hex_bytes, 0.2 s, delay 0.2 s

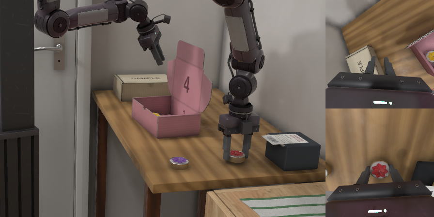R 245 560 1475, 0 100 -1, 91 0 41, 53. L 14 403 2025, 43 88 19, -20 30 -93, 24. Base. Camera 581, 2 28 96, 100 -6 0

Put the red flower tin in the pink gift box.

7FC8006508008008008DE800800800800800800C76800800800
